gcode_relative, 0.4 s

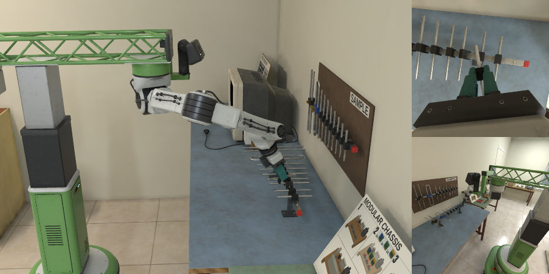R 820 -81 196, 43 15 -89, 34 -94 0, 17. Base. Camera 540 -1680 978, -1 93 -36, 100 0 -2

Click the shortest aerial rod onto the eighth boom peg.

G91 G1 X41.5 Y-76.8 Z-12.9 A0.3 B-0.1 C-13.5 S8.2
